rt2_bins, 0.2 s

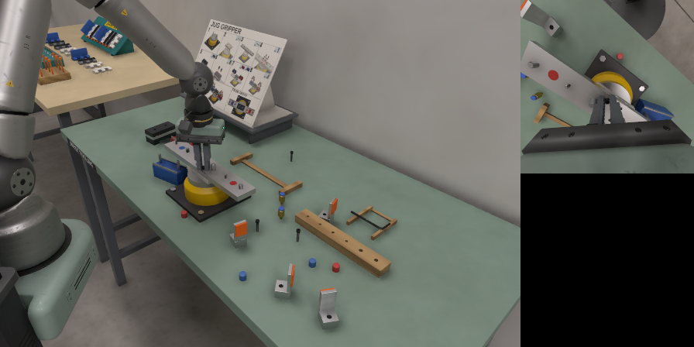R 337 -305 914, -1 0 -100, 11 99 0, 9. Base. Camera -528 -466 1433, 85 2 -53, 2 -100 0

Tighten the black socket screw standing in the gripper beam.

0 128 128 128 128 128 67 212 128 128 128
